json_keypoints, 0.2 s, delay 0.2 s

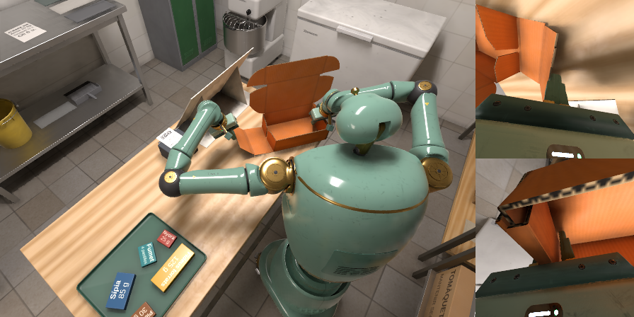R 550 -16 25, 36 6 -93, -28 96 -5, 19. L 423 371 67, 20 -42 -89, -21 87 -46, 0. Base. Camera -305 355 911, 59 0 -81, 0 -100 0
{"right": {"points": [507.1, -23.6, 137.1, 555.8, -34.9, 26.3, 545.0, 2.3, 24.5]}, "left": {"points": [399.0, 420.9, 173.0, 420.7, 379.3, 62.1, 424.9, 362.0, 71.2]}, "base": [0.0, 0.0, 0.000]}

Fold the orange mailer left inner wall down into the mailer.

{"right": {"points": [506.6, -23.7, 131.4, 556.1, -34.8, 21.0, 545.4, 2.1, 19.2]}, "left": {"points": [398.9, 422.2, 177.0, 421.6, 377.2, 67.6, 425.6, 360.2, 77.3]}, "base": [0.0, 0.0, 0.001]}
